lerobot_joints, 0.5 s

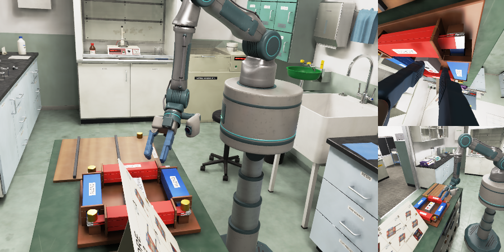R joints -44 57 120 -42 -48 3, 358 483 998, 8 76 -64, -99 11 0, 37. Torso joints 415. Base. Camera 172 1477 1492, 9 -93 -35, -99 -12 6
{"j1.pos": -43.7, "j2.pos": 56.8, "j3.pos": 120.0, "j4.pos": -42.1, "j5.pos": -47.7, "j6.pos": 3.0, "grip.pos": 41, "t1.pos": 414.9, "forward.pos": 0.0, "left.pos": 0.0, "turn_left.pos": 0.0}

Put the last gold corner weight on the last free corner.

{"j1.pos": -34.3, "j2.pos": 57.8, "j3.pos": 128.3, "j4.pos": -27.4, "j5.pos": -55.6, "j6.pos": -3.8, "grip.pos": 41, "t1.pos": 415.0, "forward.pos": 0.0, "left.pos": 0.0, "turn_left.pos": 0.0}
